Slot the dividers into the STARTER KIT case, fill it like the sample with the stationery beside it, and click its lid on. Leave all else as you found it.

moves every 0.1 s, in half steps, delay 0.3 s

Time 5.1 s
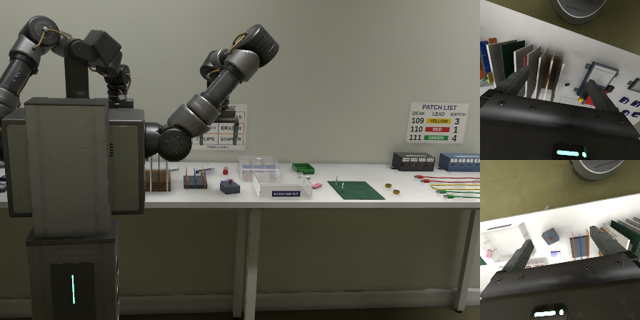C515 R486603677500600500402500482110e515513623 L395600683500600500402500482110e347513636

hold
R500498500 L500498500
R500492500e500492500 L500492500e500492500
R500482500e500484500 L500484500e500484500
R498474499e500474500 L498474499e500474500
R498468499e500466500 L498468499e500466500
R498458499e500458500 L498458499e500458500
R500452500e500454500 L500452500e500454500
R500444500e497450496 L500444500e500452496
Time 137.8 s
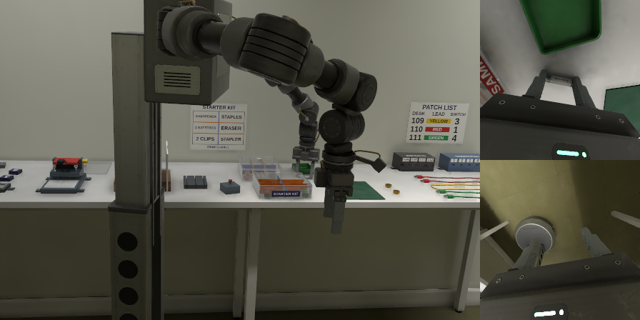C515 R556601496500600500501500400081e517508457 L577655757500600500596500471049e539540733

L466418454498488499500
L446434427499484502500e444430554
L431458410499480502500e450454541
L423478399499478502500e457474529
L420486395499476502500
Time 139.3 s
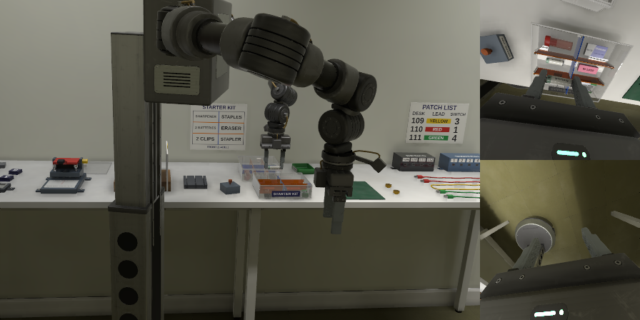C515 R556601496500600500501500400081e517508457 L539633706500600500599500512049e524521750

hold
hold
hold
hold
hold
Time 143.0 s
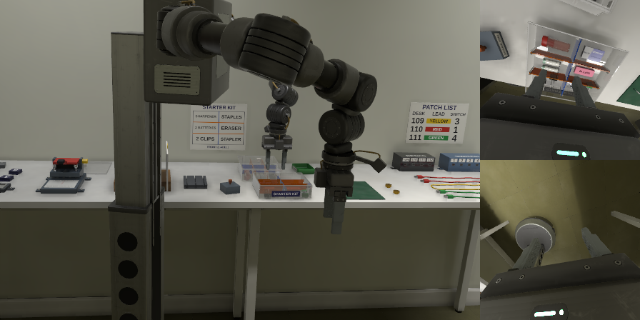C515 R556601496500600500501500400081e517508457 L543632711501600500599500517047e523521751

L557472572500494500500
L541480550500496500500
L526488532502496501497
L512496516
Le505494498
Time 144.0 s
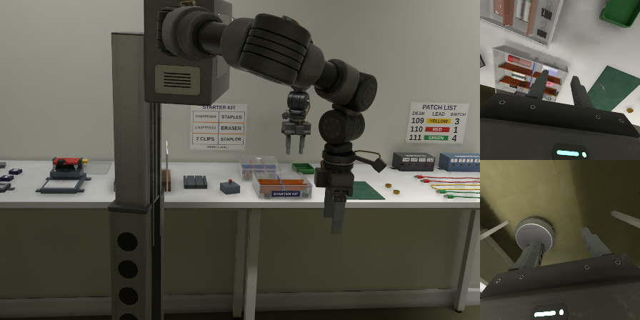C515 R556601496500600500501500400081e517508457 L562623735500600500597500525044e520513754

B500500501
B500500507
B500500515
B500500524
R501498503 L499500502 B500500532
L498500504 B500500540
R501500503 B500500546
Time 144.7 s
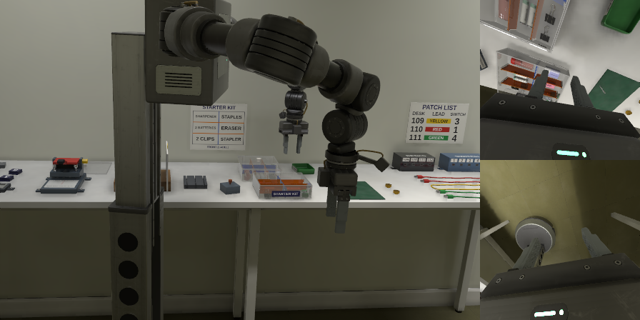C515 R559601498500600500504500400081e519508458 L558623737500600500596500527044e517513755

R501500503 B500500553
B500500560
L497500501 B500500566
B500500571
B500500575
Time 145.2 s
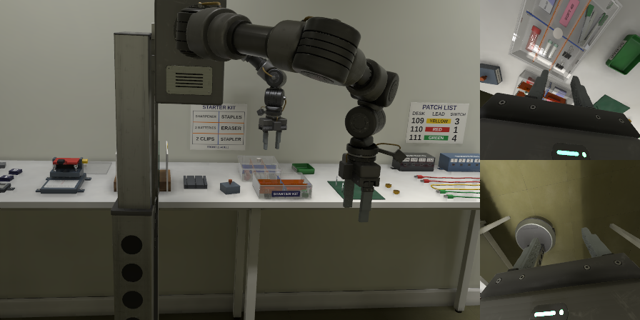C515 R575601517500600500520500402081e540508469 L536623752500600500591500542044e495513762

B500500580
R500500500 B500500584
B500500586
R499500502 L498500499 B500500588
B500500588
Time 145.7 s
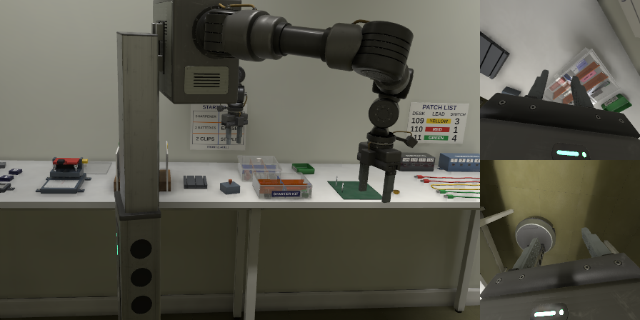C515 R594601551500600500545500411081e572508495 L494623768500600500576500565044e453513766

B500500589
B500500588
B500500586
B500500585
B500500582
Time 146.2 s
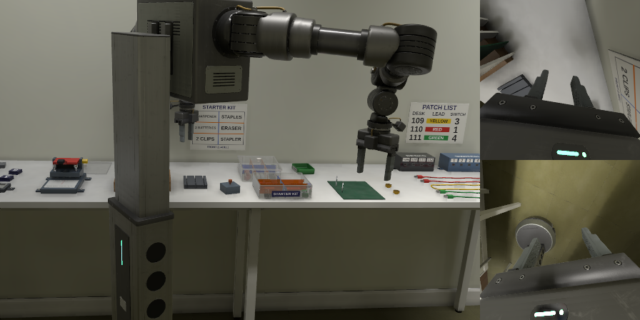C515 R604601596500600500570500429081e600508536 L442624771500600500553500585044e403513757

B500500578
B500500573
R501500498 B500500568
B500500562
L502498501 B500500557
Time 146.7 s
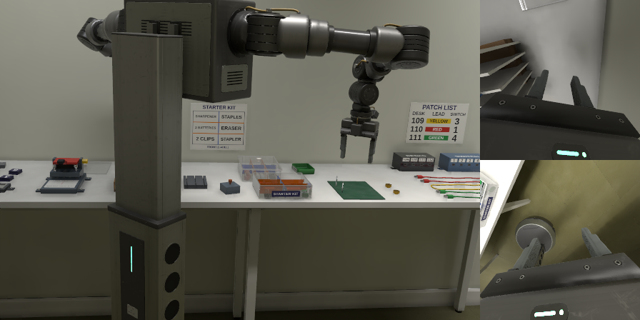C515 R600601639500600500588500452081e614508581 L394624759500600500525500597044e361513735

R501500498 B500500550
B500500543
R501500498 B500500535
L503500499 B500500528
R502500496 B500500519
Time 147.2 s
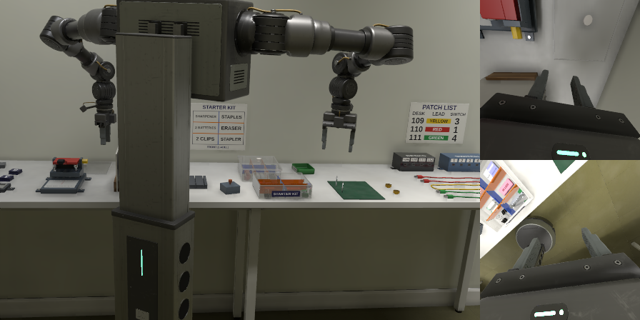C515 R590601668500600500596500472081e616508616 L363623743500600500505500600044e335513710

B500500511
R504500497 L504498502
hold
hold
hold
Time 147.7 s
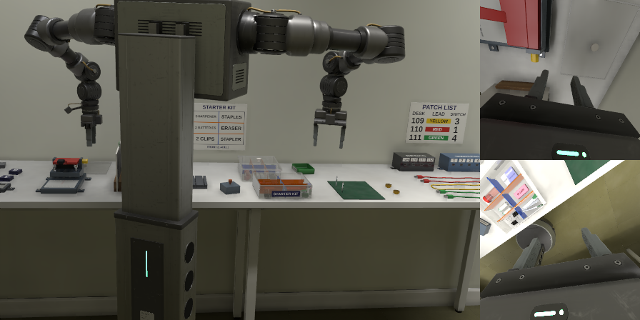C515 R585601678500600500598500479081e614508630 L353624736500600500497500600044e326513699

hold
L493504510500498500500
L482508524
L466516550500494500500
L452524572500490500500
L444528586500490500500
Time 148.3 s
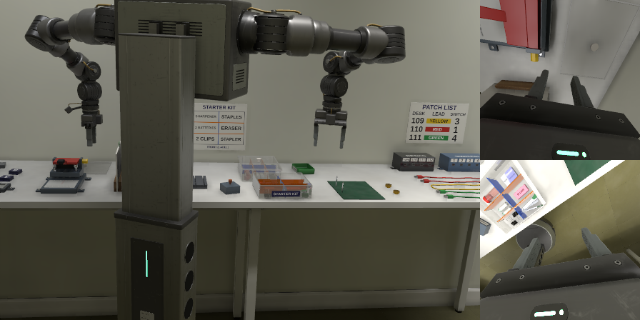C515 R585601677500600500598500479081e614508630 L353624737500600500497500600044e326513699

L444528581500490500500
L456520565502492501500
L472514539
L488504518502498501500
hold
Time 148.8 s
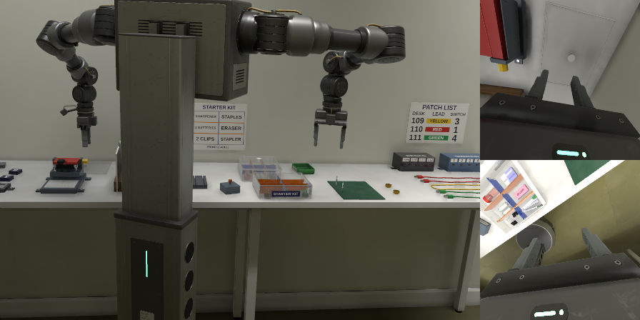C515 R585601678500600500598500479081e614508630 L342629753500600499490501600044e334518708

hold
hold
hold
L498510499
L499524497
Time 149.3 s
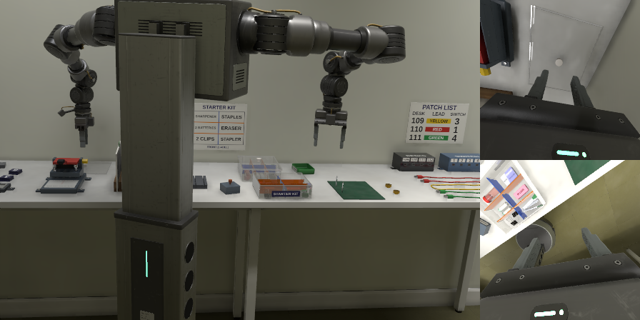C515 R585601677500600500598500479081e614508630 L339631758500600500488500599044e338521711

L499544497
L499558497
L499562497
L499558497
L501552498
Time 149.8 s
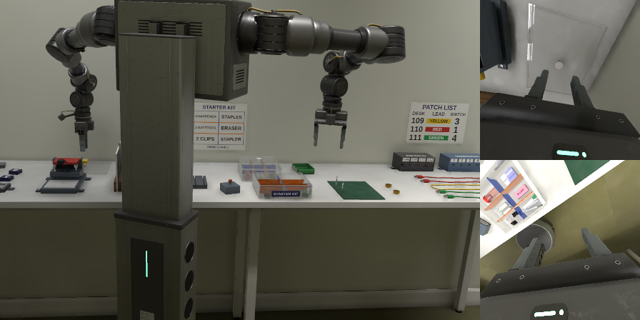C515 R585601677500600500598500479081e614508630 L338637758500600500488500599044e339524711

L501550498
L500542500
L500530500
L500516500
L500506500
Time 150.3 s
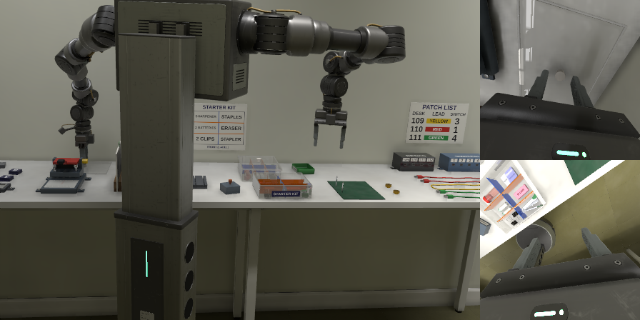C515 R585601677500600500598500479081e614508630 L338650757500600500488500599044e346535713

hold
L500498500500500500460
L500498500500500500460
L500500500500500500460
L500500500500500500462
hold
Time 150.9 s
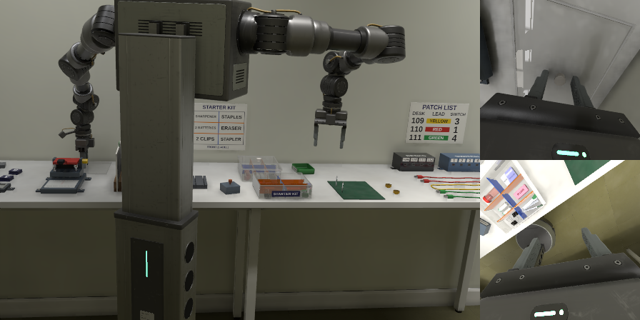C515 R585601677500600500598500479081e614508630 L338653757500600500488500599044e349539714

hold
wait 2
L500488500
L500472500
L500444500e466442500
L500418500e454426493
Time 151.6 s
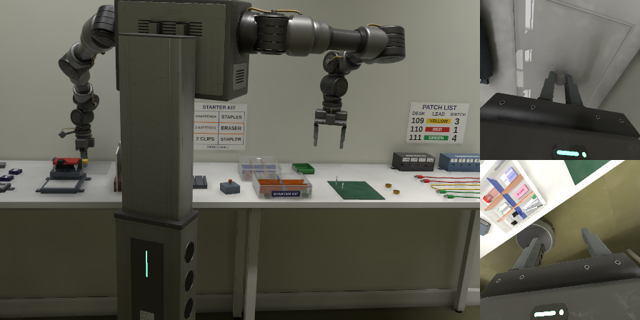C515 R585601677500600500598500479081e614508630 L338653758500600500488500599019e349539714

L498398499e447420485
L499390497e448422479
L501384498e453424477
L503386499e461434476
L506386501e466442475
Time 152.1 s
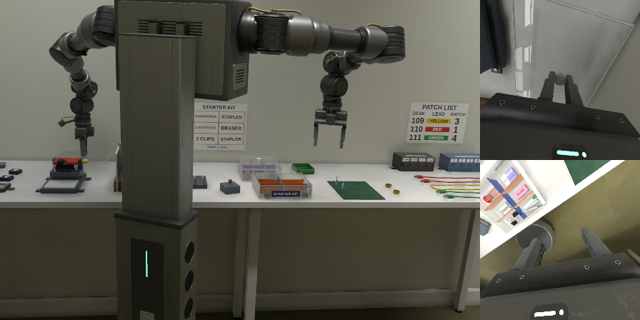C515 R585601678500600500598500479081e614508630 L338639758500600500488500599019e341526712

L514390499500498500500e470448475
L536396497500496500500
L561408492498492499500
L594434490498490499500
L617462486497488501500
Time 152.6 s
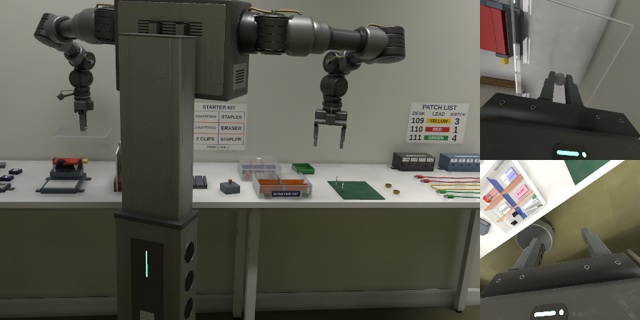C515 R585601677500600500598500479081e614508630 L339611757500600501487499599019e330510705

L630488487499486502500
L634504484498486499500e545498547
L634510484499486497500
L632510483499486497500
L634510484500486500500
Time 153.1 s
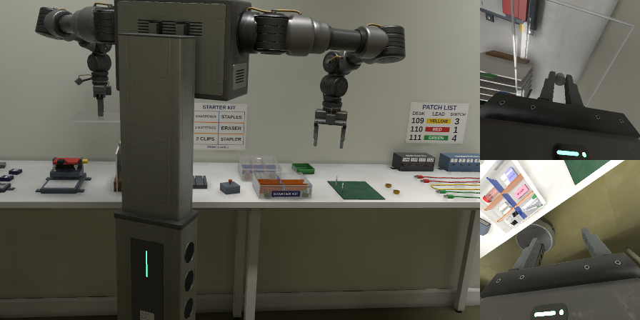C515 R585601677500600500598500479081e614508630 L362597755499600500479500598019e332505708

L631510485500486500500
L620508485500486500500
L601506486500488500500e570508543
L569504490e549502527
L542502493499496497500e533498518
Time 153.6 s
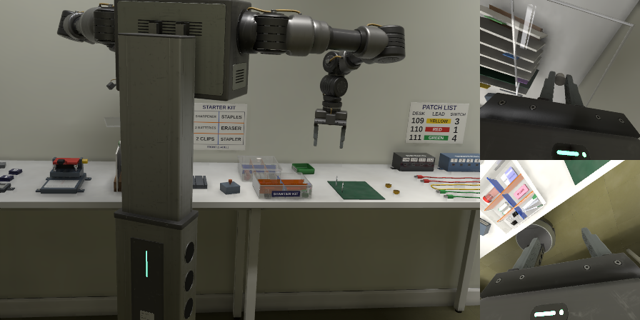C515 R585601677500600500598500479081e614508630 L395599751499600500467500594019e348507721

L519500499e516498509
Le505502503
L498500499500500500500
hold
hold
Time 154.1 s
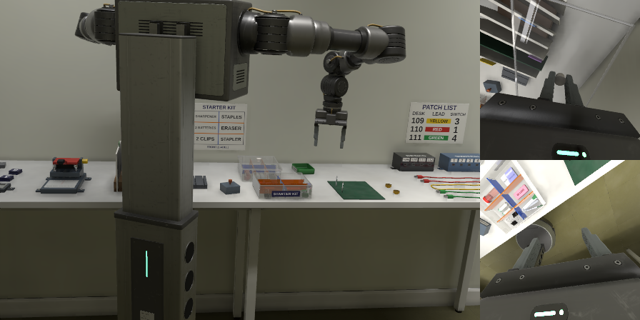C515 R585601677500600500598500479081e614508630 L411600749500600500461500592019e360508728

B500500497
B500500487
B500500472
R502500496 L504498500 B500500456
B500500443
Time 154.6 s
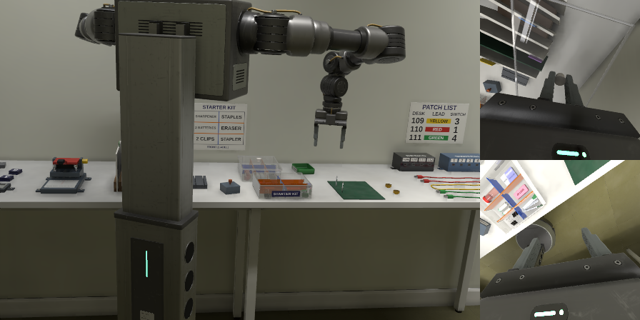C515 R585601677500600500598500479081e614508630 L411600749500600500461500592019e360508728

B500500434
R505502496 B500500428
L500500500 B500500423
L500500500 B500500423
B500500426
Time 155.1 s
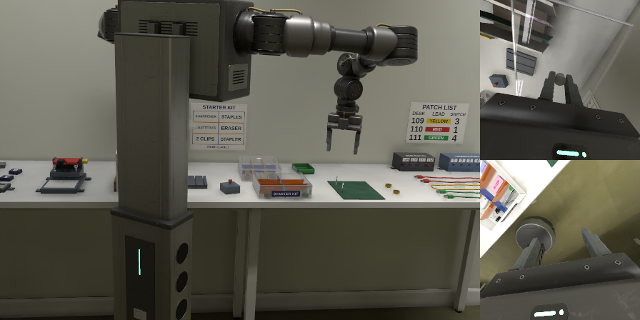C515 R595601656500600500593500464081e616508604 L435600755500600500476500597019e381508742

B500500433
B500500442
R499498502 B500500454
L495500502 B500500467
B500500483
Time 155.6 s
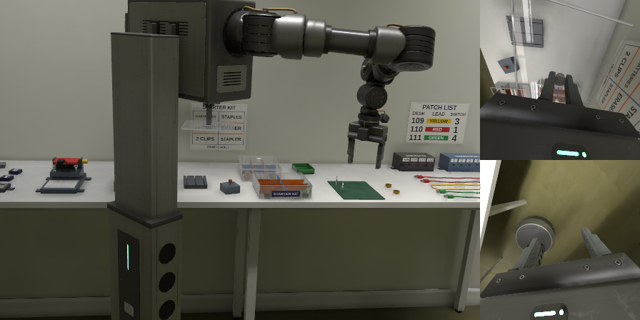C515 R604601617500600500580500440081e610508562 L476600755500600500503500600019e420508757

R497498505
L496500503
hold
hold
hold
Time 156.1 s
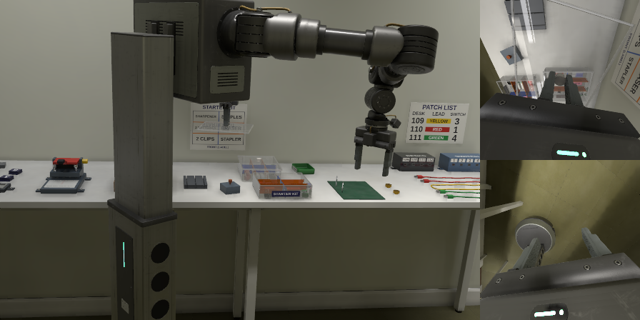C515 R604601602500600500574500432081e605508547 L491600752500600500513500599019e436508760

L502500496
L509504491500498500500
L521512482
L546522466500494500500
L568534450500492500500
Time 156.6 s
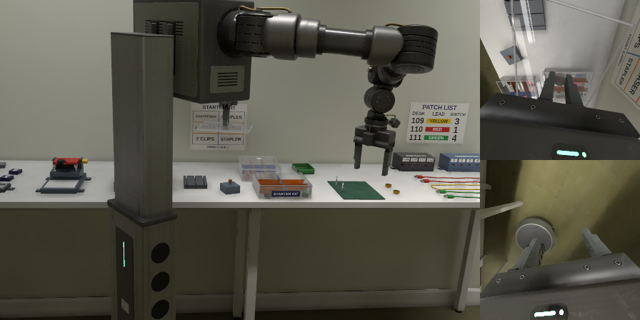C515 R604601603500600500574500433081e605508547 L490600752500600500513500599019e435508760

L589544432500488500500
L598548424500488500500
L604552418500486500500e617540457
L603552419501486498500
L603552419501486498500
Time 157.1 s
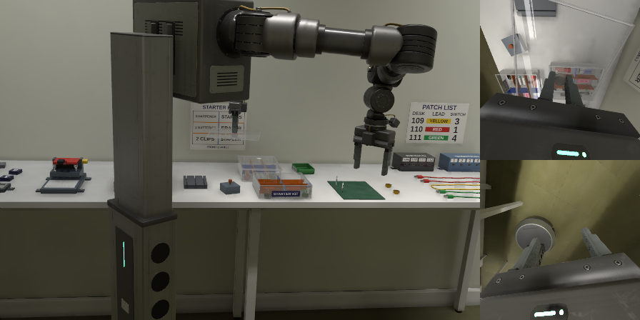C515 R604601603500600500574500433081e605508547 L502607743500600500507500600019e449513757

L603552419501486498500
L606552419500486500500
L602552421500486500500
L591550429501488498500e588536409
L572550443501492498500
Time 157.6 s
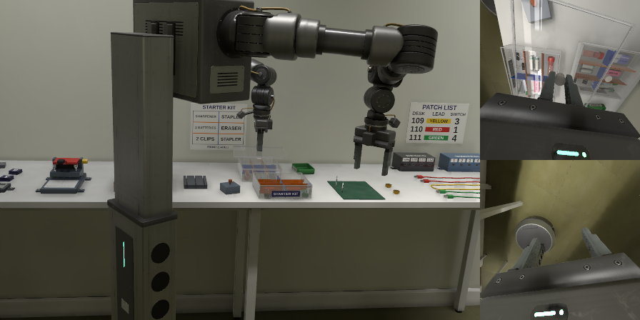C515 R604601603500600500574500433081e605508547 L528620723500600500495500600019e478525743

L543544467501496498500
L516536488
L501520503
hold
L499500502
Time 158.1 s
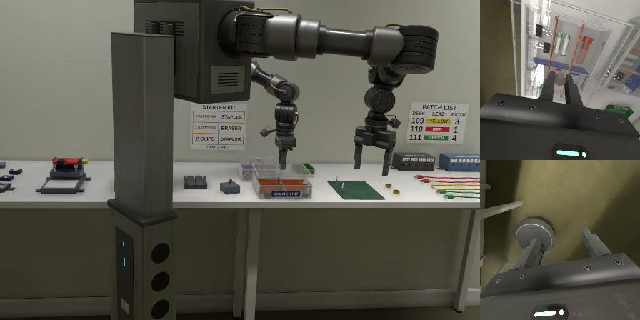C515 R605601602500600500574500432081e605508547 L548633707499600500487500599019e497534723

hold
hold
hold
hold
L499502502
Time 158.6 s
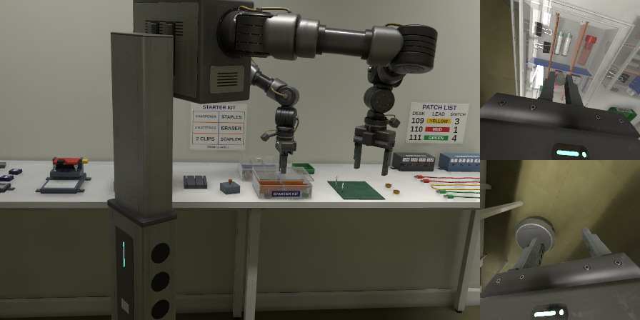C515 R604601603500600500574500433081e605508547 L548635708500600500486500599019e497536721

L499506502500498500500
L500510500
L500510500
L500510500
L498510499
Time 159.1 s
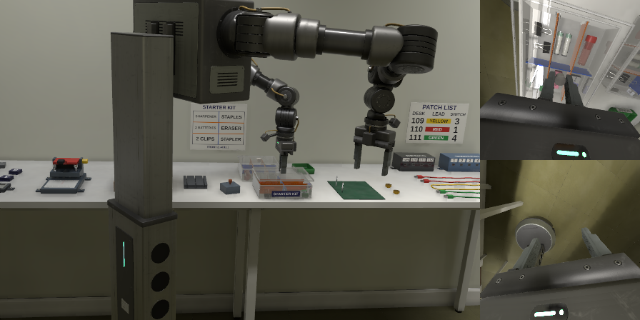C515 R604601603500600500574500432081e605508547 L548636708500600500486500599019e497536721

L498512499
L497512501
L499510502
L500510500
L500510500
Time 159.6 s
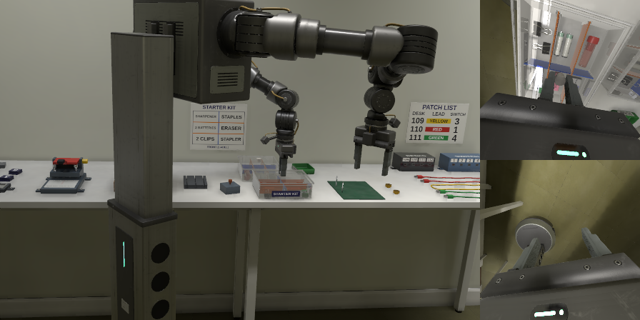C515 R604601603500600500574500432081e605508547 L548639708500600500486500599019e498538720

L500508500
L500500500
hold
hold
hold
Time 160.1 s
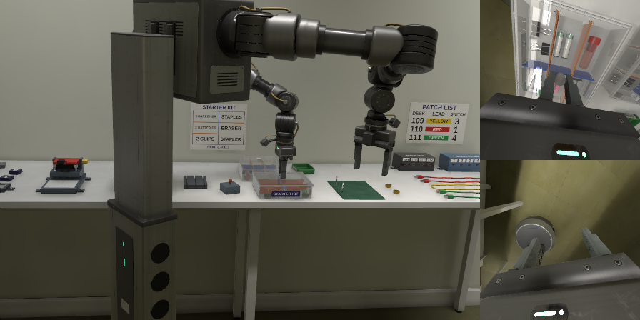C515 R604601603500600500574500433081e605508547 L548641708500600500486500599019e498539719

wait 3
L500504500
L500508500
L500512500
L500516500
L500520500
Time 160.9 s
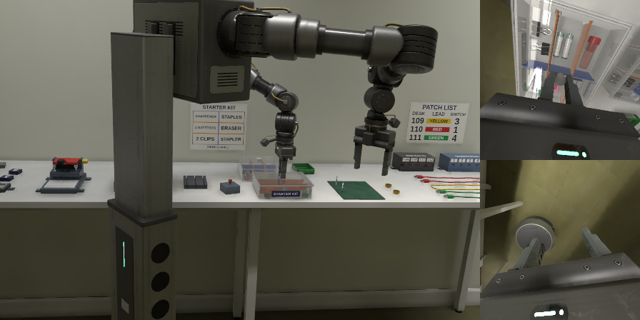C515 R604601603500600500574500433081e605508547 L548641708500600500486500599019e498539719

L500524500
L500528500
L498530499
L498532499
L498536499
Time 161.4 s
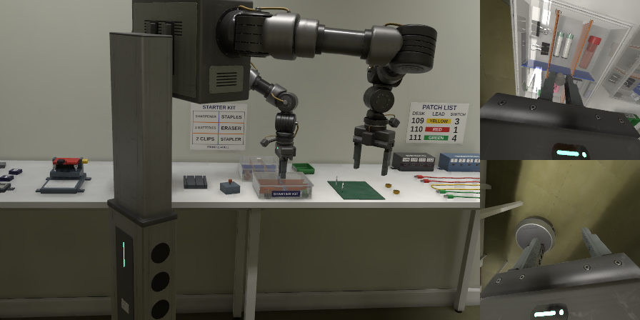C515 R604600602500600500574500433081e605508547 L548641708500600500485500599020e498540718

L500540500
L504504502
R506504506 L502504501
hold
hold
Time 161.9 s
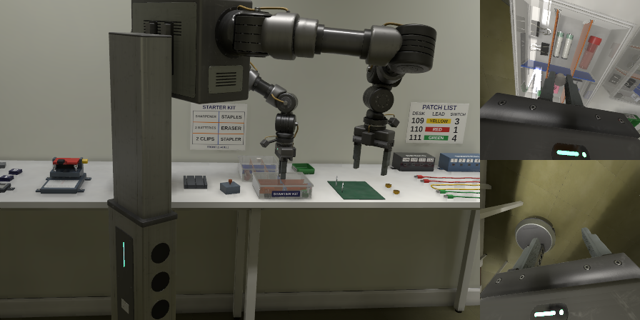C515 R603600602500600500574500433081e605508547 L548642708500600500485500599020e498540717

hold
hold
hold
L496500498
L496498498
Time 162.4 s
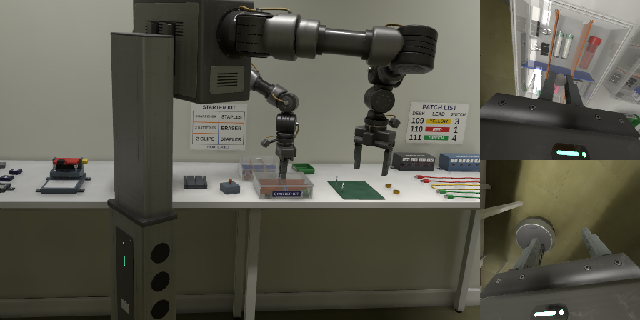C515 R604601602500600500574500432081e605508547 L549641708500600500486500599020e498540718

L496496498
L498494499
hold
hold
hold
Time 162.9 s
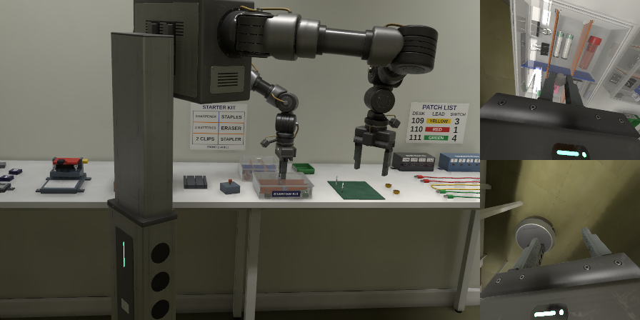C515 R604601603500600500574500432081e605508547 L549641708500600500486500599020e498540719

L500500500
L500504500
hold
L498502499500500500525
hold
hold
